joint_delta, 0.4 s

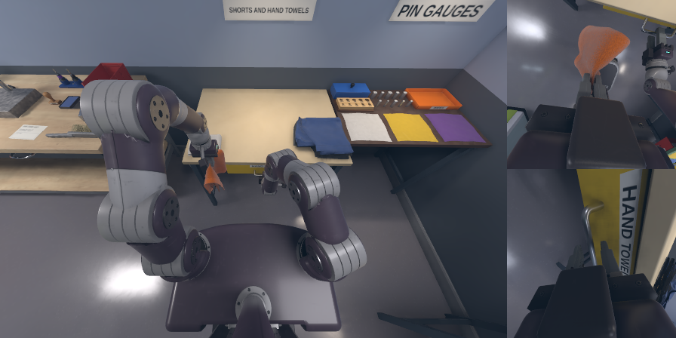R joints -21 60 54 63 21 -43 -91, 513 -74 710, 71 1 -71, 71 0 71, 34. L joints -1 15 20 109 1 36 1, 414 182 999, 1 -1 -100, 1 -100 1, 8. Torso joints 731. Base. Head 0 58. Camera 12 1 1592, 53 0 -85, 0 -100 0

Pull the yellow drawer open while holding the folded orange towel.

R508533481471498515493500 L501500500500504500496496 B500500500
